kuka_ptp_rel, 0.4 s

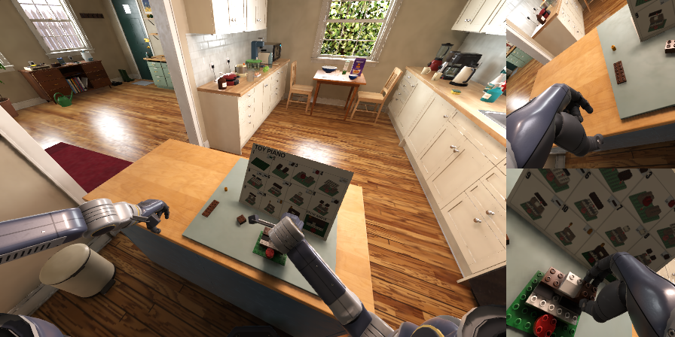R joints 38 17 -75 110 -17 -97 59, 433 -120 949, 0 -1 -100, 91 -42 1, 25, tips 14 26 124, 24 65 125, 5 66 125, -10 43 56, -22 42 51. L joints 77 103 -121 112 57 -26 50, 446 319 1011, 0 1 -100, -99 14 0, 25, tips 14 -19 124, 15 -75 125, 6 -43 74, -10 -41 66, -21 -40 59. Torso joints 685. Base. Camera 117 0 1555, 75 -1 -66, -1 -100 0

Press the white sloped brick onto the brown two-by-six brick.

R: PTP_REL {A1 2.51, A2 -1.07, A3 -2.08, A4 -1.60, A5 -0.27, A6 2.39, A7 0.54}
R: GRIP(10.1)
R: SET_index({index_x 0.1, index_y -1.6, index_z -0.2})
R: SET_middle({middle_x 0.5, middle_y -1.4, middle_z -0.7})
L: PTP_REL {A1 -0.27, A2 -0.07, A3 -0.09, A4 -0.30, A5 0.17, A6 0.03, A7 -0.10}
L: GRIP(25.0)
